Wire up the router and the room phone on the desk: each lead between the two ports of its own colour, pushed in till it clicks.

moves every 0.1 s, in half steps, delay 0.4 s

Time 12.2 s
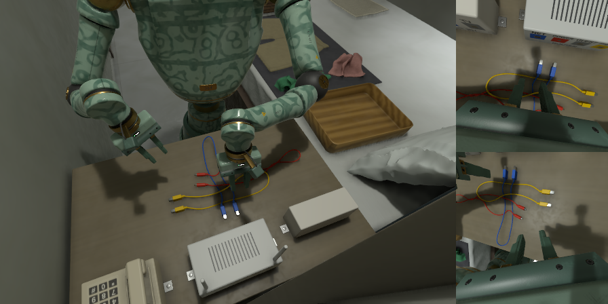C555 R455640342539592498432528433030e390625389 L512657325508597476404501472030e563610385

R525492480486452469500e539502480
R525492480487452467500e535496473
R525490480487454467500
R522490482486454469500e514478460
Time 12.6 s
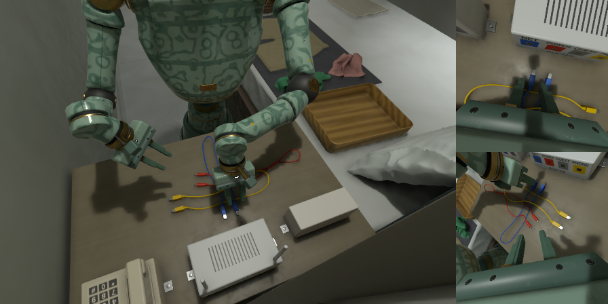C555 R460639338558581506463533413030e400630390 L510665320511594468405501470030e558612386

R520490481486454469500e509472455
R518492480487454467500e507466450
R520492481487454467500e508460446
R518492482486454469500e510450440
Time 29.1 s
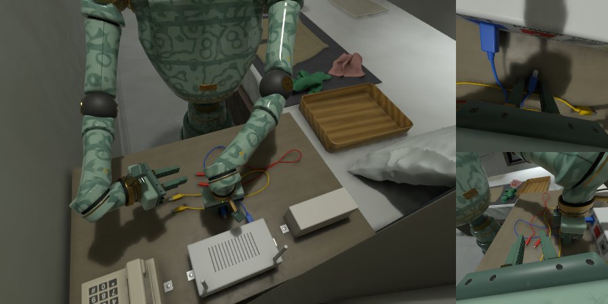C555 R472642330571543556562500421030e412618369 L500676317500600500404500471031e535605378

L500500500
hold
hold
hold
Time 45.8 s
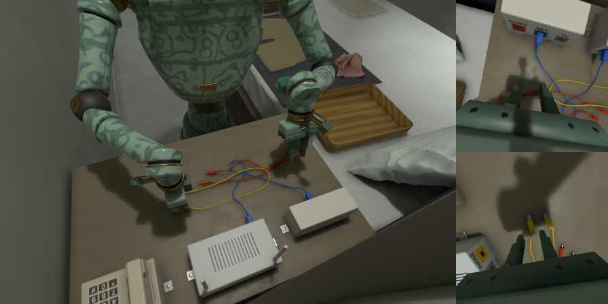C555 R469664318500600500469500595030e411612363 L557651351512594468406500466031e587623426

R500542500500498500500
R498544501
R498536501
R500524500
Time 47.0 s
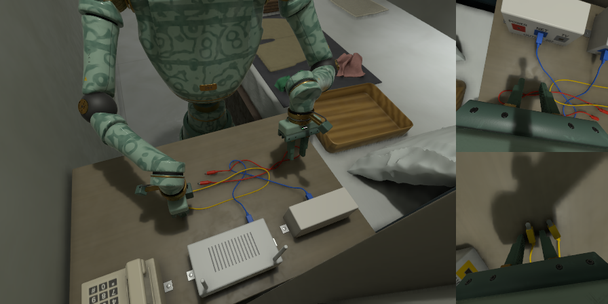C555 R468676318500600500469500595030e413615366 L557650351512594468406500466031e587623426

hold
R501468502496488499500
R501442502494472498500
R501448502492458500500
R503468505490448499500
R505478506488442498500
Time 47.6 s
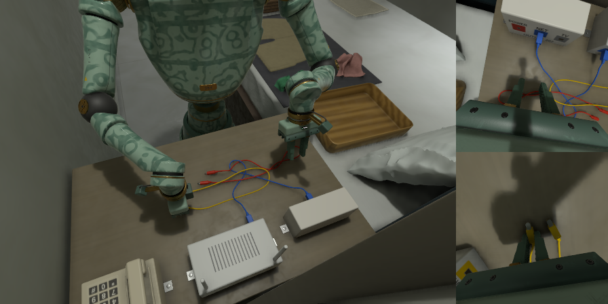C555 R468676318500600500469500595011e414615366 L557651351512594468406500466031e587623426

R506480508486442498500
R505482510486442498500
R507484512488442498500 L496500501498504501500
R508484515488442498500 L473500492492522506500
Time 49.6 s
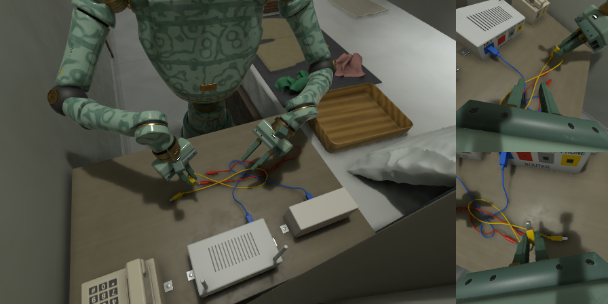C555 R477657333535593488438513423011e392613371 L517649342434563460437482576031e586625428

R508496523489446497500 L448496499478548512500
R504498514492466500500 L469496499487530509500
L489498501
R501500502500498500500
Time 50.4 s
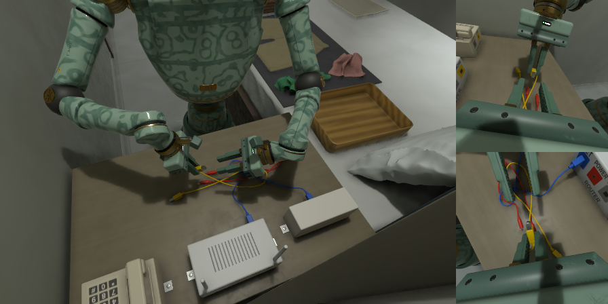C555 R480656341542591502504500400011e391612371 L496648340409542497497500600031e572626410

hold
L502502501
hold
hold
hold
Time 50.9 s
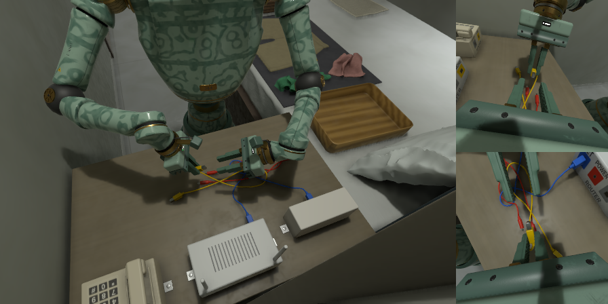C555 R480656341542591502504500400011e391612371 L496648340410542497496500600031e572626410

L476506503
L455512505
L453516503
L462516501
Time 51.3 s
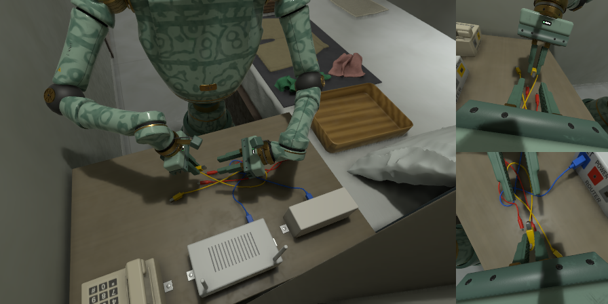C555 R480656341542591502504500400011e391612371 L496648340410542497496500600031e572626410

R500498500 L475512501
L485506500
L492502500
hold
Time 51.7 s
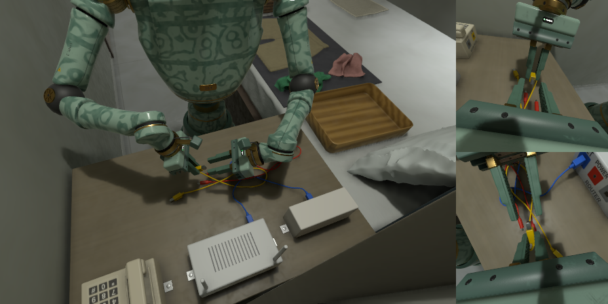C555 R480656341542591502504500400011e391612371 L488651341410542497496500600031e567628409

hold
L501498502498500499469
hold
L500500500500500500500
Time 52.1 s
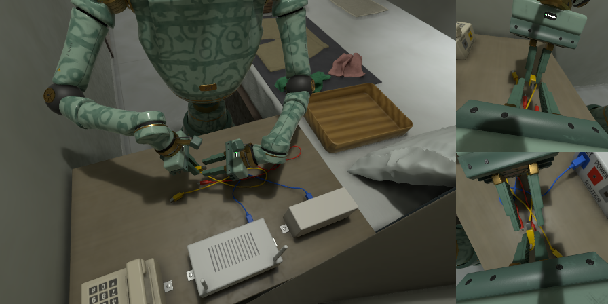C555 R480656341542591502504500400011e391612370 L485652341410542497496500600031e564629409

hold
hold
hold
R499498502500500500521
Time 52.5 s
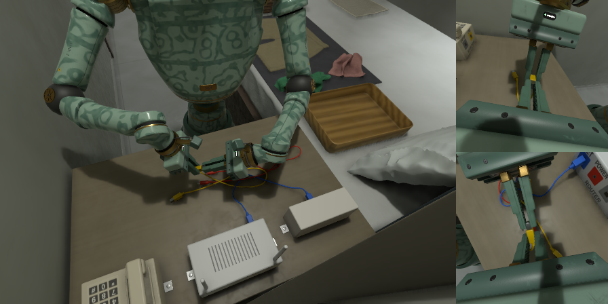C555 R480656341542591502504500400011e391612371 L485652341410543496496500600007e564629409

hold
hold
hold
R502500501499500496500 L499498502479510500500
R502500501500500485500 L499498502442528499500
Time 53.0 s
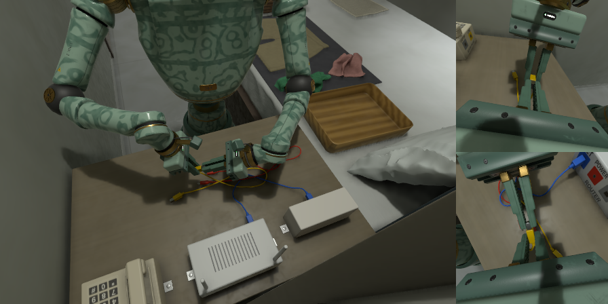C555 R480656341542591502504500400026e391612370 L485652341410543497496500600007e564629409

R502500501500500479500 L500498500415538498500
R502500501501500477500 L500500500407542497500
R502500501501500477500 L500500500405542497500
R502500501501500477500 L500500500407542497500
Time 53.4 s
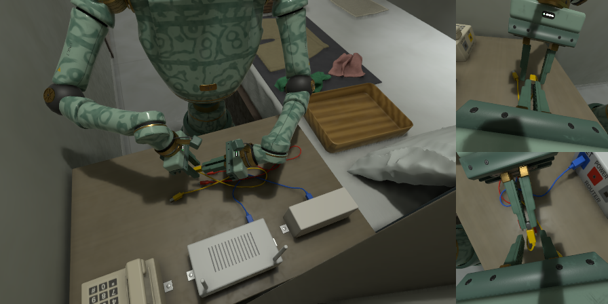C555 R480656341543590502504500400032e391612371 L485652341410543497499506600007e564629409

R502500501499500477500 L498498501407542495500
R502500501499500477500 L499498502407544495500
R502498501501500482500 L499500502428534497500e482506505
R500498500 L500500500466516500500
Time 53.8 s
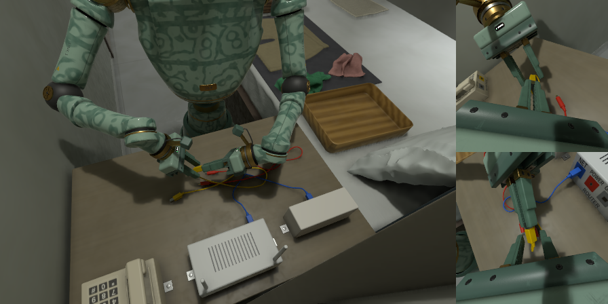C555 R481656341557582503504500400032e386614376 L485652341409542496528566569007e561631410

hold
L500498500498500499500
hold
hold
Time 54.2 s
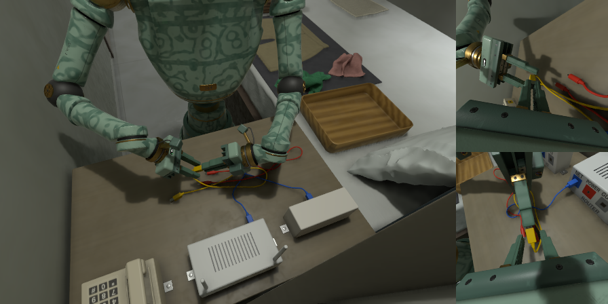C555 R481656341570572503504500400032e383617382 L485652341410543496542590506007e557632411

hold
hold
R501500502
hold
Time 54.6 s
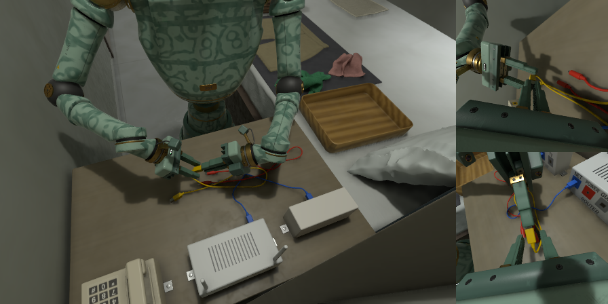C555 R481656341570571503504500400032e383617382 L485652341410542496542591501007e557632412

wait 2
R502498501500500500467
hold
R499500502
hold
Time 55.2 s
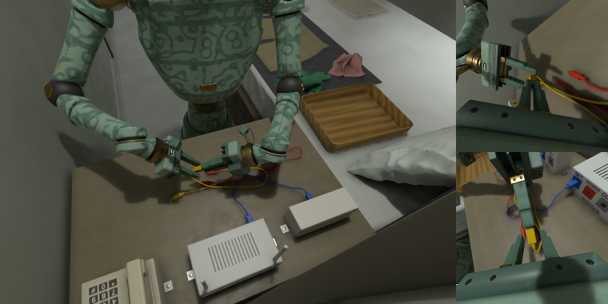C555 R481656341570571503504500400032e383617382 L485652341410542496542591501007e557632412

hold
hold
L502498501500500500524
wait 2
L500500500
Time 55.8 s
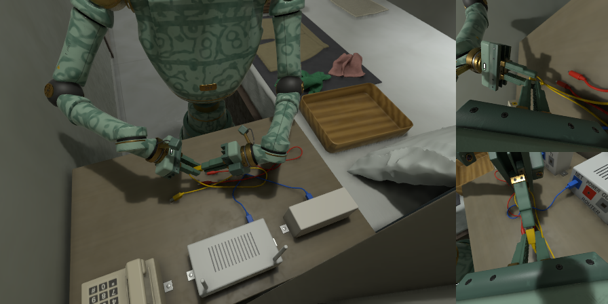C555 R481656342570571503504500400014e383617382 L485652341410543497543591501007e557632412

R500498500 L516492501
L545478503
R500500485501512502500 L574466503
R501504461507534511500e516508494 L593458505
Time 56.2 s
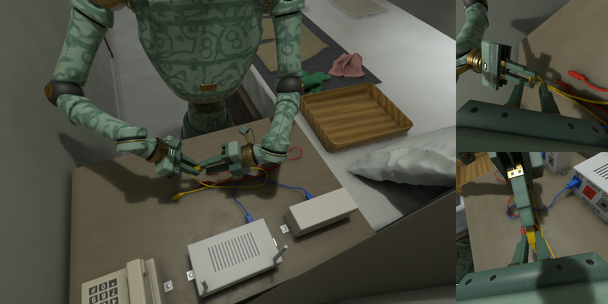C555 R481656342570571503504500400014e383617382 L485652341410543497543590501031e557632411

R501504442510550516500 L574464503
R498506437511554518500 L537482503
R496508438511554518500
R496508438511554518500 L498498499
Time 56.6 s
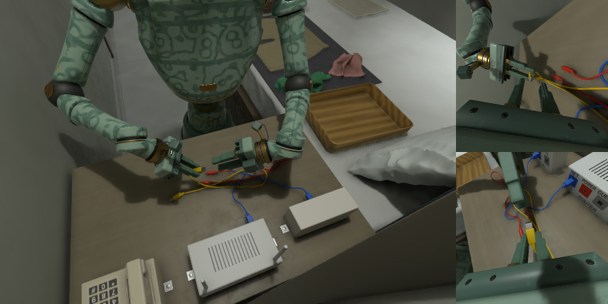C555 R481657339569572499497502400014e383617382 L497647341410543496543590501031e564631413

R495510440511554518500
R496514443512554516500
R498520443511554518500
R498524445511554518500
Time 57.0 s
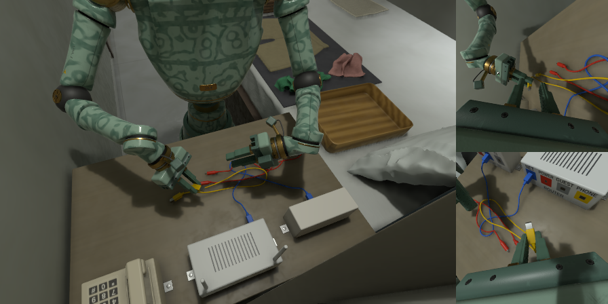C555 R481658325554582481457507410014e390618378 L504643342410543496543590501031e571628413

R498528451511554518500
R499534456511554518500
R501528469509542513500
R500512487502520507500
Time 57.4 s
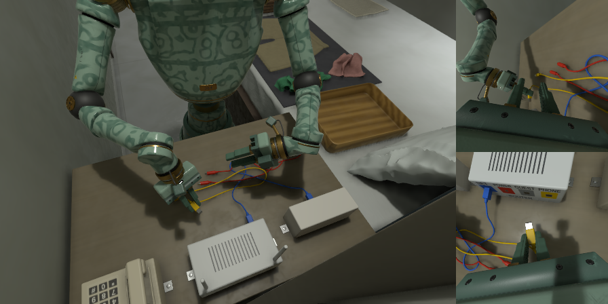C555 R480662312532590471424506435014e402618372 L504643342410543497543590501031e571628413

hold
R499498502
hold
R505498491
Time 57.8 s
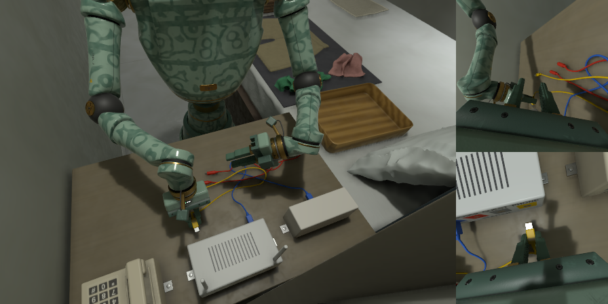C555 R480668304512595470407500464014e417617367 L504643341410543497543591501031e571628413

R508498473
R508498467
R507498475
R505496483
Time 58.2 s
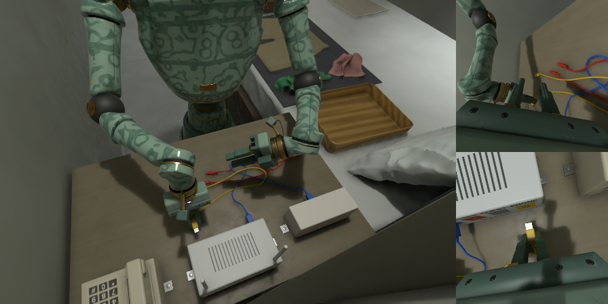C555 R480668304511595469406500465014e418617367 L504643341410543497543591501031e571628413

R505498485
R503498489
R504498495
hold
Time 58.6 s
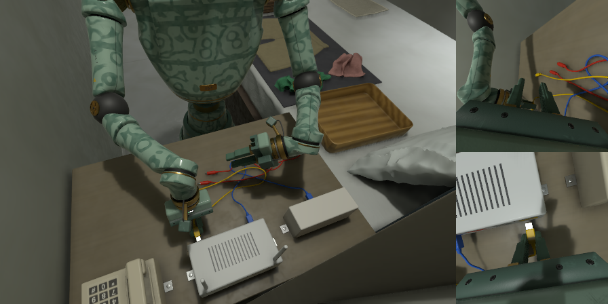C555 R482668298511595470406500465014e422614364 L504643341410543497543591501031e571628413

hold
R504498493
R506498487
R507498483
R508498479
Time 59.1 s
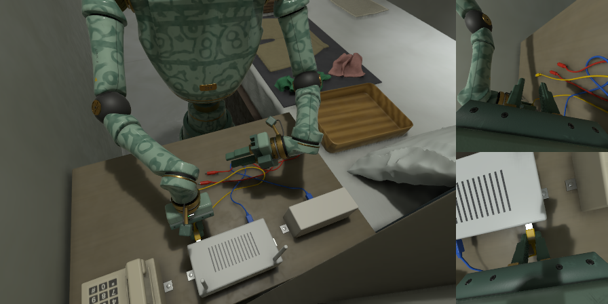C555 R482668296511595470406500465014e424613363 L504643342410543497543590501031e571628413

R509498476
R510498474
R509498476
R509498478
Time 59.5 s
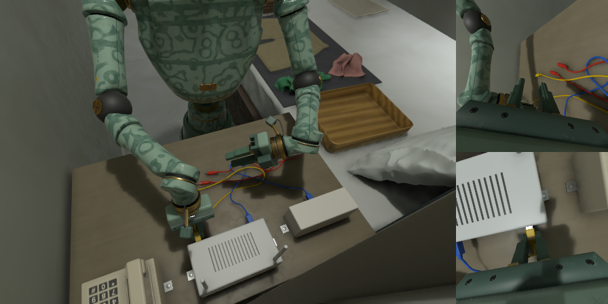C555 R483668295511595471406499465014e426612362 L504643342410543497543590501031e571628413

hold
hold
R506498487
R501498496
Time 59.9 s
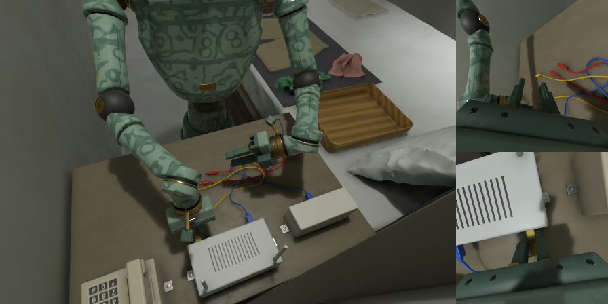C555 R483668294510595471406499465014e428611361 L504643342410543496543590501031e571628413

R501498502497500497500
R500498506
hold
hold
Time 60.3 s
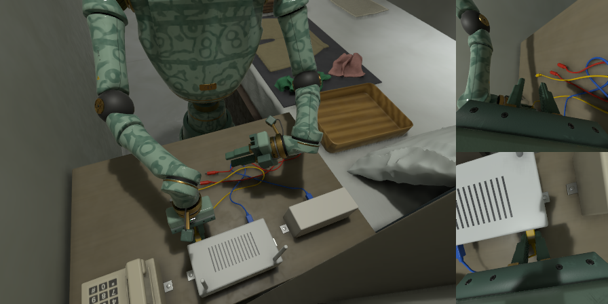C555 R483668294510595471406499465014e428611362 L504643342410543496543590501031e571628413

R501498504500500500516 L501498502523488501500
R501498502 L502498501545478503500
L504500501551476503500
R499494502 L502500501554476501500
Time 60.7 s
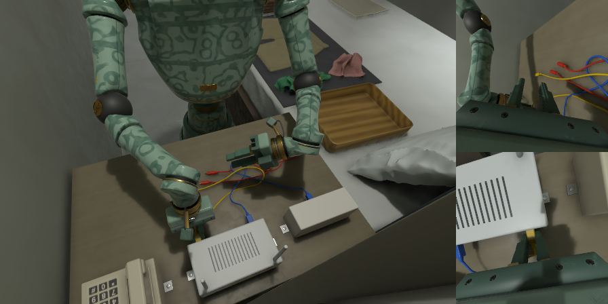C555 R483668294511595470406500465014e426612362 L504643341410543496542591501031e571628413

R499470504 L502498501554476501500
R495446511501504498500 L502498501552476501500
R486448527505520497500 L502500501552476501500
R477464543511540497500 L502500499554474501500
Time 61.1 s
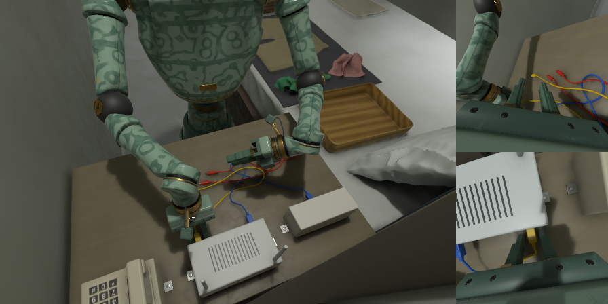C555 R483668294511595470406500465030e426612362 L505643341409542496539587531031e573627413

R470482552516552496500 L504500499554474501500
R466494557516556496500 L504498501551476503500
R467500561516558496500 L502498501551476503500
R467502561518558495500 L502498501552476501500
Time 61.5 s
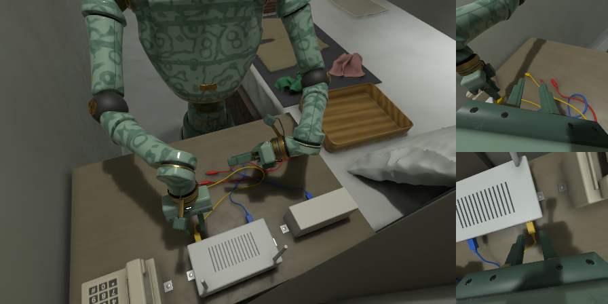C555 R481658298509595471403502475030e423612362 L505643341410543496527563573031e577625412

R467504561518558495500 L502498501554476501500
R469506562518558497500e482522526 L502498499549478502500
R469512562518558497500 L502500499531486501500
R471520556516556496500
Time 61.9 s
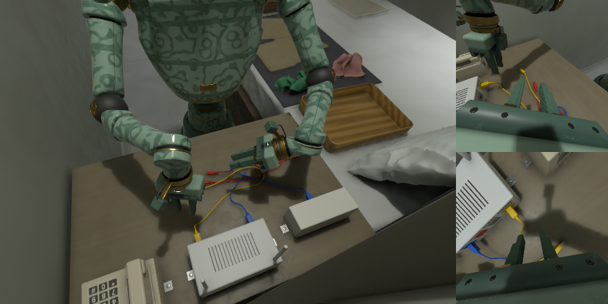C555 R474657310502598479402506517030e420618367 L506643341410542496509529595031e580622411

R479536544516558494500
R487548530516554496500 L499498502
R494534513511534499500
R499510504
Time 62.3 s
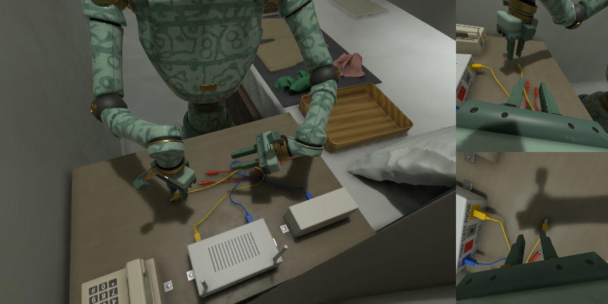C555 R468658323500600491418505557030e416623373 L506643341410543497496500600031e582620410

hold
hold
R499520502
R499542504
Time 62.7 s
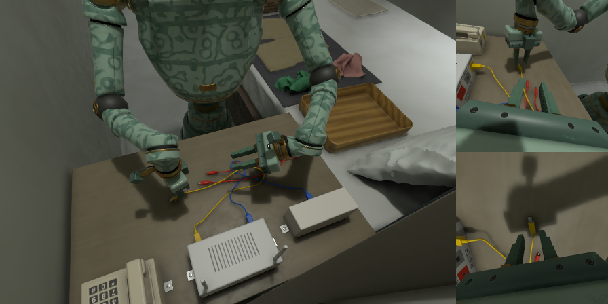C555 R465666328500600500440500580030e414626378 L506643341410543497496500600031e582620410

R499544504
R499534502
R502524501
R502512501
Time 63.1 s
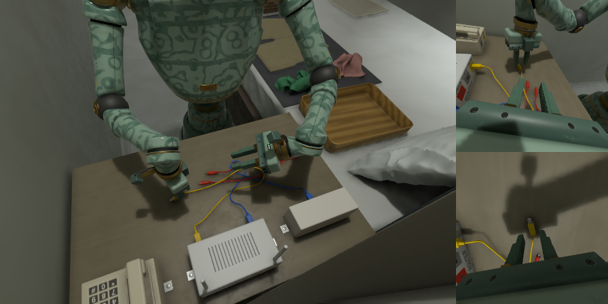C555 R465667328500600500440500580030e414627378 L506643341410543497496500600031e582620410

R500504500
hold
hold
R499498502500500500470
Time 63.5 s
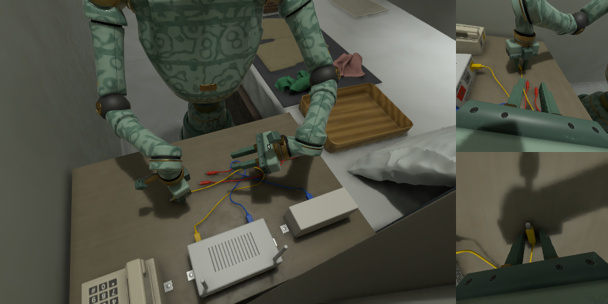C555 R465676329500600500440500580030e415628380 L506643341410543497496500600031e582620410

hold
hold
hold
hold
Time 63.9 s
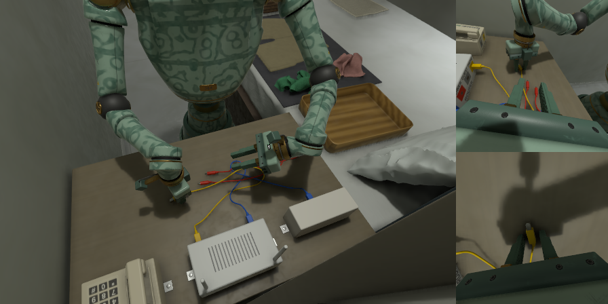C555 R465676329500600500440500580029e415628381 L506643341410543497496500600031e582620410

hold
R500470500496488499500
R502444501494474498500
R502452501492460498500
R504472499489448497500
R506480502489444495500
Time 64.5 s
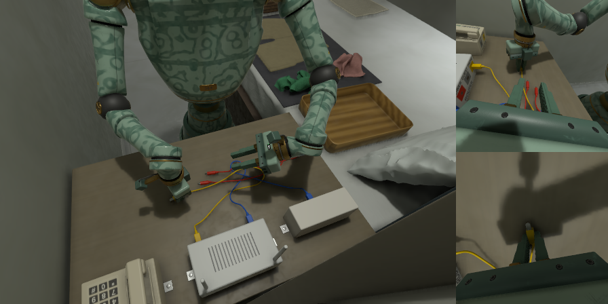C555 R465676329500600500440500580011e415628381 L506643341410543497496500600031e582620410

R507482504489444495500
R509482505487444496500
R509484505487444496500
R511484505489444497500
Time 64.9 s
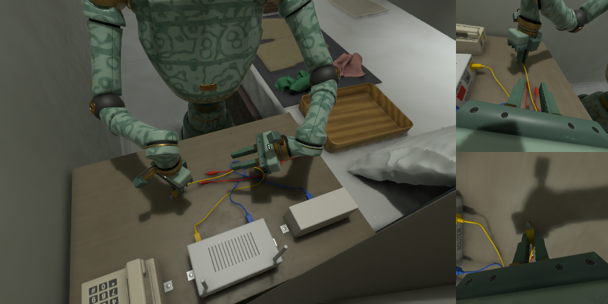C555 R466667329503600494420506559011e411627379 L506643341410543497496500600031e582620410

R511484505489444497500e486498504
R512486508489444497500
R514488510487444496500
R516488511487444494500
